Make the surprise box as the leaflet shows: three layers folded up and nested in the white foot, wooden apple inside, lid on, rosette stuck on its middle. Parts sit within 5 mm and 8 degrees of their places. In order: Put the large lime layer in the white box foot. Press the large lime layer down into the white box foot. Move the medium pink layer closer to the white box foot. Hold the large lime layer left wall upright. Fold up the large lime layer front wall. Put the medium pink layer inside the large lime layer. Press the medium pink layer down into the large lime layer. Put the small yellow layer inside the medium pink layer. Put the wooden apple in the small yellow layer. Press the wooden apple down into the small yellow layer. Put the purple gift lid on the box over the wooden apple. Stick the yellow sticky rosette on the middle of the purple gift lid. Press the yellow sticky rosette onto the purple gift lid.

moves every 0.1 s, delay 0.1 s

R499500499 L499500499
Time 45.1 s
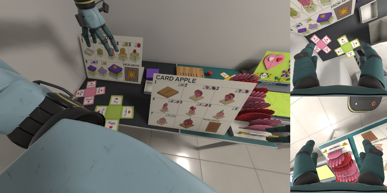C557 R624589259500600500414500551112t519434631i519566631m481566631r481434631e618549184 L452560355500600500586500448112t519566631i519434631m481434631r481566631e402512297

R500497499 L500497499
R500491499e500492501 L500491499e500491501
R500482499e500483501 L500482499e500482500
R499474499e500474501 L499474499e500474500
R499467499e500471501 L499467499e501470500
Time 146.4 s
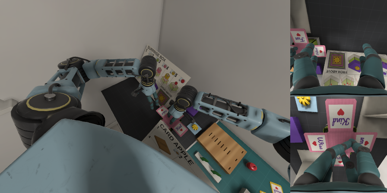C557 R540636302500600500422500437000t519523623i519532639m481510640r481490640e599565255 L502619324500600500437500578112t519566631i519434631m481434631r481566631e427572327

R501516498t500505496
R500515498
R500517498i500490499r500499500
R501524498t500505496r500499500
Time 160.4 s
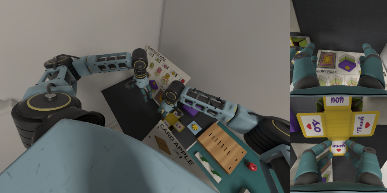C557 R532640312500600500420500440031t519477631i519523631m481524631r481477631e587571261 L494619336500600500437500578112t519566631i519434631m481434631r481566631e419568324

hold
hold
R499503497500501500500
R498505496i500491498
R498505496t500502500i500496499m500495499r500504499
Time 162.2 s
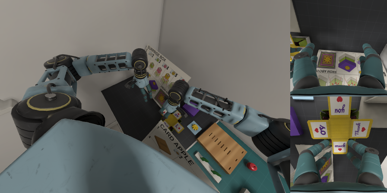C557 R536635308500600500420501440042t519470631i519529631m481529631r481471631e593569258 L494619336500600500437500578112t519566631i519434631m481434631r481566631e419568324

R559496462m500501500e546490453
R561497460499501500500e544487448
R562497459
R562498459499501500500
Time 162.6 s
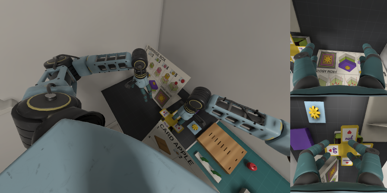C557 R553633297500600501419500441044t519470631i519530631m481530631r481470631e607566244 L494619336500600500437500578112t519566631i519434631m481434631r481566631e418568324

R562498458
R562498459499501500500
R562498459
R562500459499501499500
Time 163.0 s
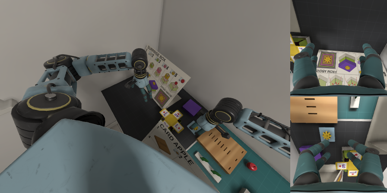C557 R573633285499600501419500442044t519470631i519530631m481530631r481470631e618563224 L494619336500600500437500578112t519566631i519434631m481434631r481566631e418568324

R561505459499501499500
R561509459
R560512460500501500500
R561513460500501499500
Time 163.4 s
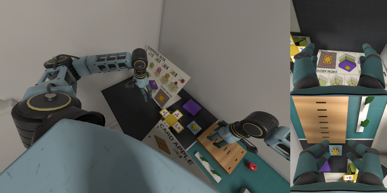C557 R593634272499600500418500443044t519470631i519530631m481530631r481470631e620559203 L494619336500600500437500578112t519566631i519434631m481434631r481566631e418568324

R561513460500502499500
R561513460
R560513461
R560513461
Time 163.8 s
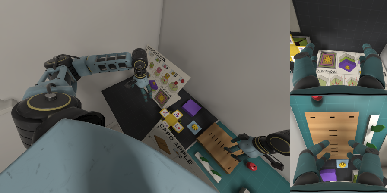C557 R613638260499600501417500444044t519470631i519530631m481530631r481470631e618556188 L494619336500600500437500578112t519566631i519434631m481434631r481566631e418568324

R559513461
R557512462499501499500
R549510467
R539508474
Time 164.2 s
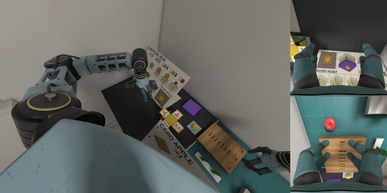C557 R632643247499600500417500444044t519470631i519530631m481530631r481470631e616555180 L494619336500600500437500578112t519566631i519434631m481434631r481566631e418568324

R524505483
R512502491
hold
hold
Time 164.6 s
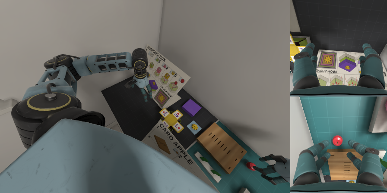C557 R643645241500600500417500445044t519470631i519530631m481530631r481470631e615554179 L494619336500600500437500578112t519566631i519434631m481434631r481566631e418568325

hold
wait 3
R497499501
hold
hold
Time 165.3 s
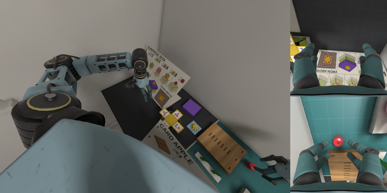C557 R643645241500600500417500445044t519470631i519530631m481530631r481470631e615554179 L494619336500600500437500578112t519566631i519434631m481434631r481566631e418568325

hold
hold
R499509501t500503500i500496500m500497500r500504500
R499519503i500495499m500495499r500505499
R498527504i500497500m500497500r500503500
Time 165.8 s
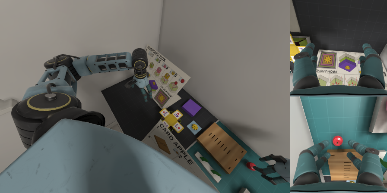C557 R642646241500600500417500445043t519471631i519530631m481530631r481470631e615554179 L494619336500600500437500578112t519566631i519434631m481434631r481566631e418568325

R498529504t500503499i500496499m500496499r500504499
R498525503t500501500i500501500m500501500r500499500e504506513
R498520501i500500501m500500501r500500501e504505513
R499515501i500501501m500501501r500499501
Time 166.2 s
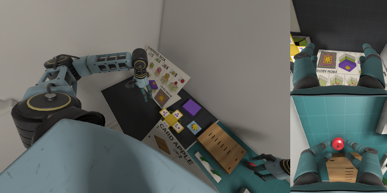C557 R642655242500600499417500445036t519474631i519526630m481526630r481474630e617558183 L494619336500600500437500578112t519566631i519434631m481434631r481566631e418568324

R499513500
hold
hold
R499501499
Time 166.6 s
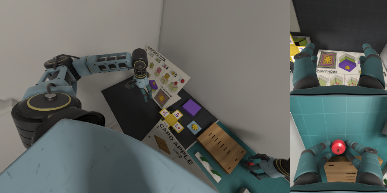C557 R642659243500600500417500445037t519474631i519527631m481527631r481473631e618559186 L494619336500600500437500578112t519566631i519434631m481434631r481566631e418568324

Rt500506500i500494500m500494500r500506500
Rt500512500i500488500m500488500r500512500
Rt500511500i500488500m500488500r500512500
Rt500503499i500494498m500494498r500506498
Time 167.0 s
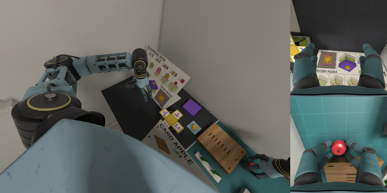C557 R642660243500600500417500445027t519479631i519522631m481522631r481478631e618559186 L494619336500600500437500578112t519566631i519434631m481434631r481566631e418568324

Rt500505497i500490496m500490496r500509496
Rt500507497i500488495m500488495r500512495
R499498500i500490496r500511496
R499491500i500491497
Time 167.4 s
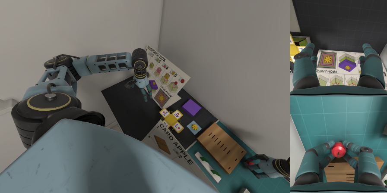C557 R642660243500600500417500445016t519484630i519516630m481516630r481484630e618559186 L494619336500600500437500578112t519566631i519434631m481434631r481566631e418568324

R499481500m500491497
R499467499
R498455500
R490447505
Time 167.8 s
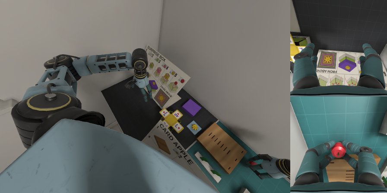C557 R642655243500600500417500445013t519485630i519515630m481515630r481485630e617557184 L494619336500600500437500578112t519566631i519434631m481434631r481566631e418568324

R479445511
R464455520500499501500
R452468527
R443479532
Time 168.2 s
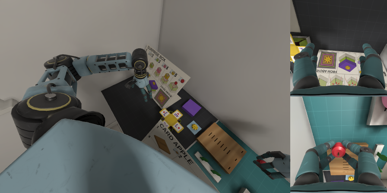C557 R637639246500600500417500445013t519485630i519515630m481515630r481485630e615553178 L494619336500600500437500578112t519566631i519434631m481434631r481566631e418568325

R439485534500499500500
R438487534500499500500
R438488534
R438488534500498501500e510506539
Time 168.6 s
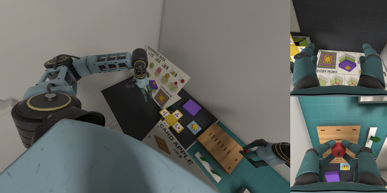C557 R618633256501600500417500444013t519485630i519515630m481515630r481485630e617554183 L494619336500600500437500578112t519566631i519434631m481434631r481566631e418568324

R438488534e509506544
R438490534e508505548
R438493534e505507554
R438497534501499500500
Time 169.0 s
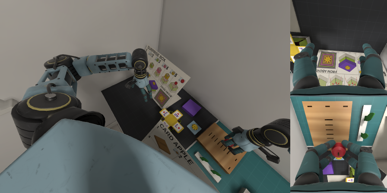C557 R599629268500600500418500443013t519485630i519515630m481515630r481485630e620557196 L494619336500600500437500578112t519566631i519434631m481434631r481566631e418568324

R437501534501498500500
R437503534
R437505534
R438505534500499501500
